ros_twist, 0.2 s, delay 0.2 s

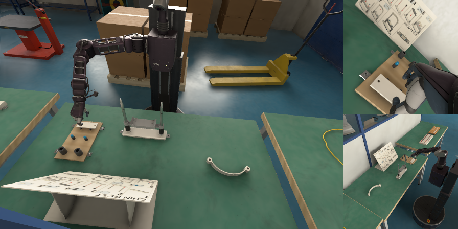R 560 -348 58, 0 0 -100, 100 7 0, 30, tips 13 10 91, 13 69 92, 5 37 62, -8 34 56, -18 32 50. Base. Camera 1049 179 741, -68 -6 -73, -15 99 6

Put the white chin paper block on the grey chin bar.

twist: {linear: {x: 0.001, y: 0.003, z: -0.065}, angular: {x: 0.00, y: 0.00, z: 0.00}}
gripper: {position: 0.030}
thumb: {thumb_x: 0.000, thumb_y: 0.000, thumb_z: 0.000}
index: {index_x: 0.000, index_y: 0.000, index_z: 0.000}
middle: {middle_x: 0.000, middle_y: 0.000, middle_z: 0.000}
ring: {ring_x: 0.000, ring_y: 0.000, ring_z: 0.000}
little: {little_x: 0.000, little_y: 0.000, little_z: 0.000}
cmd_vel: {linear: {x: 0.000, y: 0.000}, angular: {z: 0.00}}
